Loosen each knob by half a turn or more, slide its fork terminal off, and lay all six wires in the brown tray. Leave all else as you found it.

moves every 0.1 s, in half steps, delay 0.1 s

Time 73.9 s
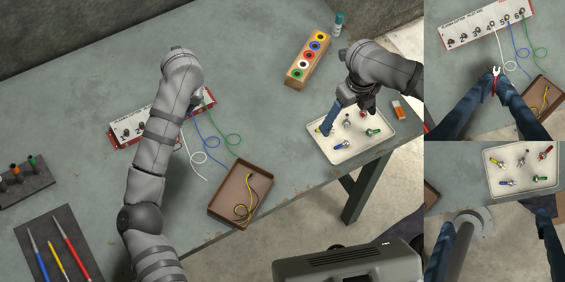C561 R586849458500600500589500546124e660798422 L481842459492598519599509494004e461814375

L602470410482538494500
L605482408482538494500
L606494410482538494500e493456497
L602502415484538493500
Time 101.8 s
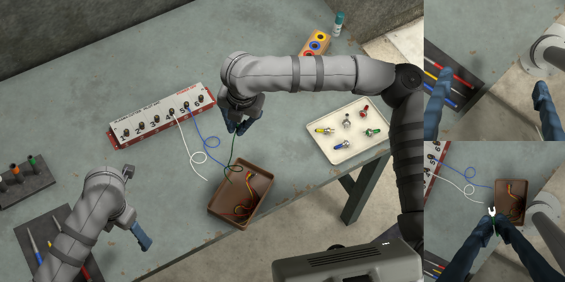C561 R516835441497600506593505464004e601776436 L447860387502600503587500450124e412822313

R523514427491522496500e511472491
R512510459493512497500
hold
hold
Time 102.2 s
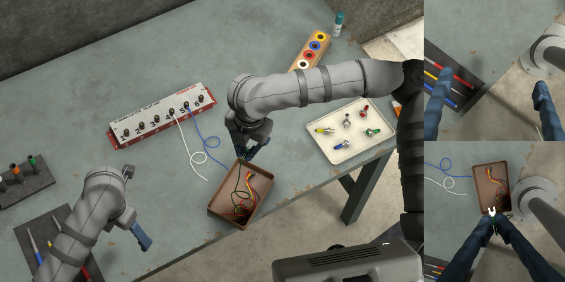C561 R520837427500600501587501451004e604771434 L446860387502600503587500450124e412822313

hold
hold
hold
hold
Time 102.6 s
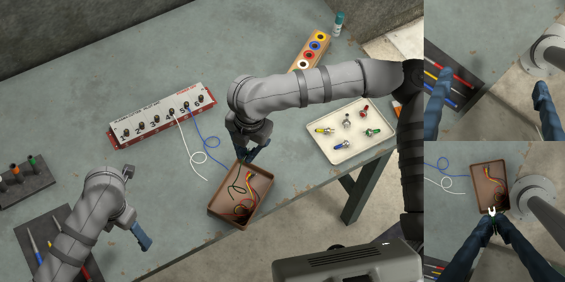C561 R520837426500600500587500450004e603770434 L446860387502600503587500450124e412822313

R500528500
R500560500
R500594504
R502610511
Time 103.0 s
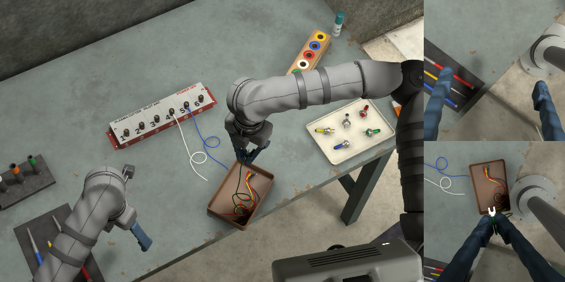C561 R520841426500600500587500450004e603772435 L447860387502600503587500450124e412822313

R506618520501502502500
R509622530e511586517
R516620537
R519618542
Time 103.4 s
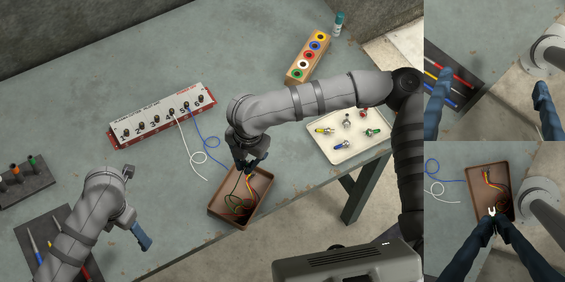C561 R521860429500600500586500450004e603784438 L446860387502600503587500450124e412822313

R522618538
R522620531500502500500
R522618520
R517612508
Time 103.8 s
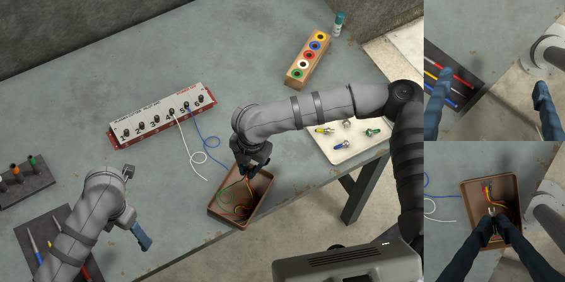C561 R524880436500600500586500449004e606798439 L447860387502600503587500450124e412822313

R513592501
R507570496
R504542495501500502500
hold
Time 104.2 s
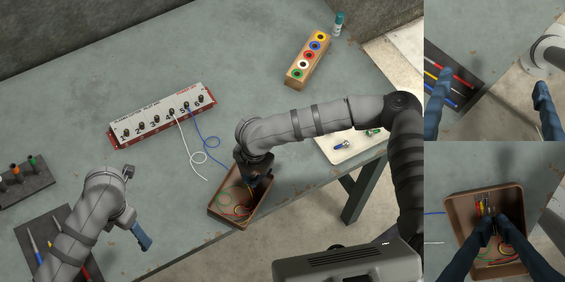C561 R526897437500600500586499449004e606808439 L446860387502600503587500450124e412822313

hold
hold
R500500500
hold
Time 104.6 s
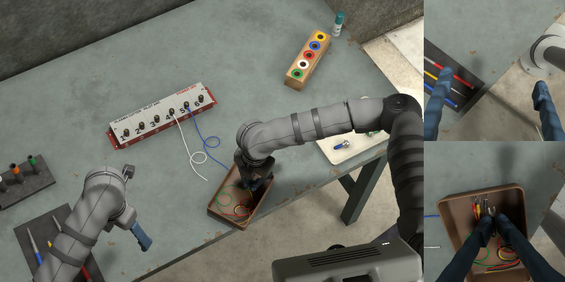C561 R527899436500600500586500449004e607810439 L446860387502600503587500450124e412822313

hold
R500500500500500500527
hold
hold
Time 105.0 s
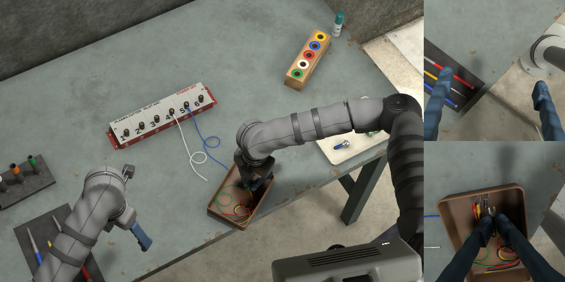C561 R527899436500600500586500449004e607810439 L446860387502600503587500450124e412822313

hold
hold
hold
R500488500
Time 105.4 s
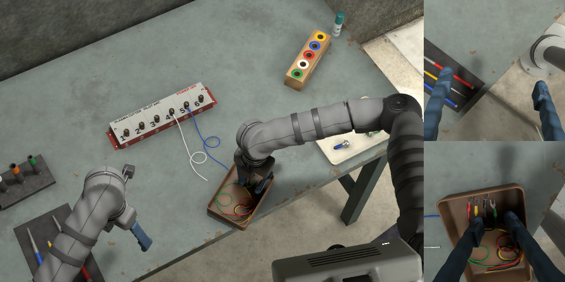C561 R527899436500600500586500449033e607810439 L446860387502600503587500450124e412822313

R500468500
R496442505503498501500
R491418513506494501500
R475412532512488500500
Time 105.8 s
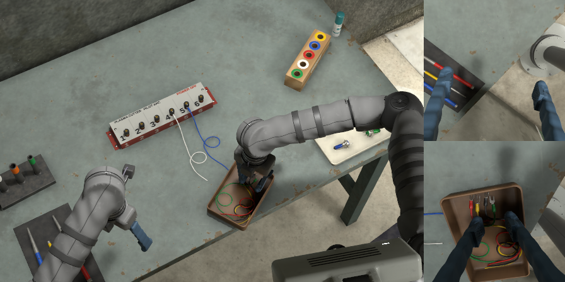C561 R527895436500600500586500449033e607807439 L447860387502600503587500450124e412822313

R455420561516480499500e468464501
R435442585521476499500
R424464604523472500500
R418480610525472499500
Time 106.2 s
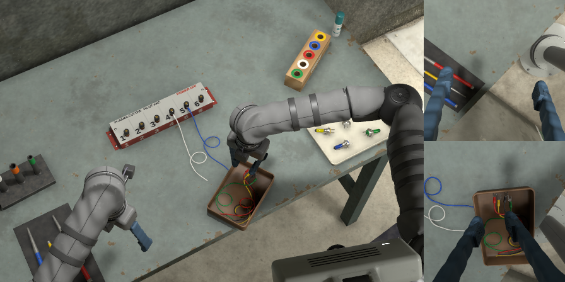C561 R521882445499600508590504458033e603800439 L446860387501600503587500450124e412822313

R416490614525472499500
R416494614527472497500
R416498614527472497500
R416502614527474495500
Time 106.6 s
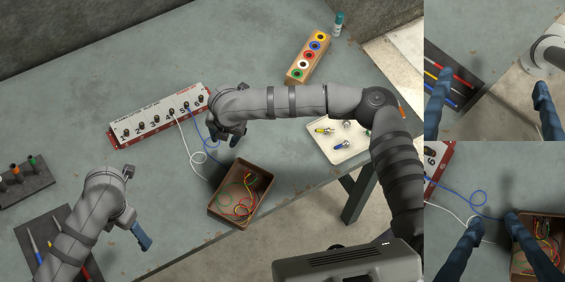C561 R506879463498598521596508474033e590802438 L447860387501600503587500450124e412822313

R415504617527474495500
R417512616527474495500
R419518616529474494500
R429532606529474494500
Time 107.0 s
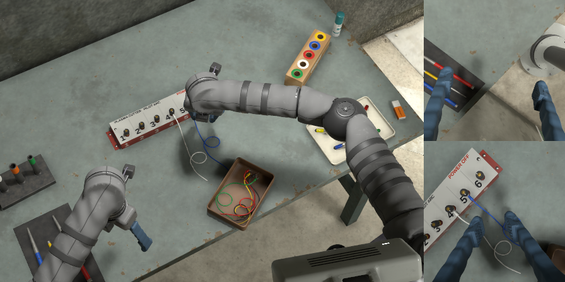C561 R492879482497594534599507489033e572807433 L446860387501600503587500450124e412822313

R444548587530474491500
R463558561528476492500
R478558537525480494500
R489544521518486496500
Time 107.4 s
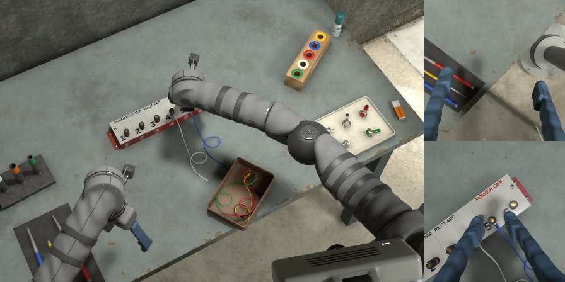C561 R482886497496589546600503505033e553814421 L446860387501600503587500450124e412822313

R495528510
hold
hold
hold
